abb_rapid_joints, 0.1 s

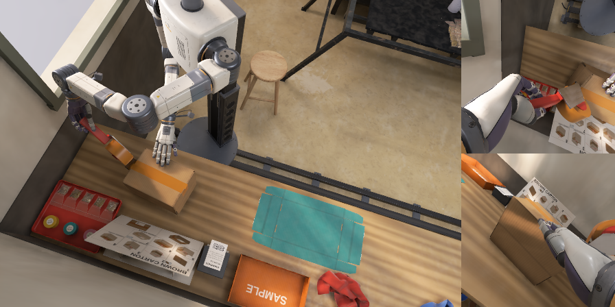R joints -4 0 -55 100 -15 -40 13, 345 183 943, 25 26 -93, 65 67 36, 30, tips 55 104 75, 27 144 96, 4 154 101, -18 146 95, -40 123 85. L joints 92 3 -97 75 75 -95 -18, 563 22 1182, 16 80 -57, -17 59 79, 17, tips 13 -30 124, 21 -62 125, 5 -61 125, -12 -51 120, -27 -56 109. Torso joints 908. Base. Camera 510 734 2241, -28 -26 -92, -79 61 6
T_ROB_R: MoveAbsJ [-4.4,-0.2,-54.9,99.5,-14.7,-40.0,12.8], vmax, fine, tool0;
T_ROB_R: g_MoveTo 30.0;
T_ROB_R: Set_thumb [55.1,104.0,74.5];
T_ROB_R: Set_index [26.5,144.1,96.4];
T_ROB_R: Set_middle [4.2,153.9,101.1];
T_ROB_R: Set_ring [-17.9,145.5,95.1];
T_ROB_R: Set_little [-40.3,123.3,84.7];
T_ROB_L: MoveAbsJ [91.7,3.0,-97.5,75.1,75.4,-95.0,-17.8], vmax, fine, tool0;
T_ROB_L: g_MoveTo 16.6;
T_ROB_L: Set_thumb [13.0,-29.9,124.1];
T_ROB_L: Set_index [20.7,-61.5,125.4];
T_ROB_L: Set_middle [5.0,-61.4,125.1];
T_ROB_L: Set_ring [-12.1,-51.3,119.8];
T_ROB_L: Set_little [-27.3,-56.1,109.0];
Set_torso [907.5];
Set_base [0.0,0.0,0.0];

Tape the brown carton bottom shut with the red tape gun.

T_ROB_R: MoveAbsJ [-3.4,-0.8,-55.0,98.2,-13.4,-42.8,12.3], vmax, fine, tool0;
T_ROB_R: g_MoveTo 14.7;
T_ROB_R: Set_thumb [55.0,104.0,74.5];
T_ROB_R: Set_index [26.9,140.5,99.9];
T_ROB_R: Set_middle [3.5,140.4,114.7];
T_ROB_R: Set_ring [-18.0,146.2,94.5];
T_ROB_R: Set_little [-40.3,123.2,84.9];
T_ROB_L: MoveAbsJ [90.7,-0.3,-99.6,70.0,75.9,-98.1,-20.9], vmax, fine, tool0;
T_ROB_L: g_MoveTo 1.8;
T_ROB_L: Set_thumb [12.8,-68.0,106.1];
T_ROB_L: Set_index [19.6,-35.8,114.0];
T_ROB_L: Set_middle [4.2,-49.0,119.9];
T_ROB_L: Set_ring [-12.2,-49.9,119.3];
T_ROB_L: Set_little [-27.2,-56.1,109.0];
Set_base [0.0,0.1,0.0];
